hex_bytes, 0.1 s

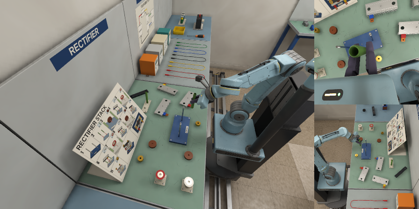R 176 578 580, -66 68 30, 42 0 91, 13. Base. Camera 1684, -2 73 69, 100 3 0

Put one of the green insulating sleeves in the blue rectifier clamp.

81680683C800800800FFF800800800
